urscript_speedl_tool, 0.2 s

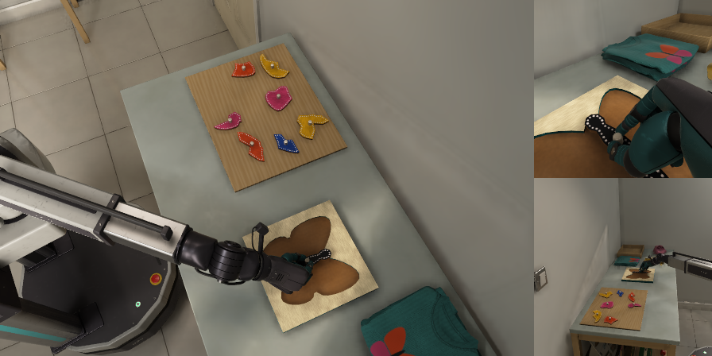R 62 992 272, 42 76 49, 77 -1 -64, 0, tips 16 37 122, 16 61 122, 7 34 79, -8 30 71, -17 31 63. Camera 1037, -3 89 45, 100 3 0

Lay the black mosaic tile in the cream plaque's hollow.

speedl(in_tool([0.001, -0.004, 0.007, 0.00, 0.00, 0.00]), a=5)
rq_move(255)
set_thumb([0.000, 0.000, 0.000])
set_index([0.000, 0.000, 0.000])
set_middle([0.000, 0.000, 0.000])
set_ring([0.000, 0.000, 0.000])
set_little([0.000, 0.000, 0.000])
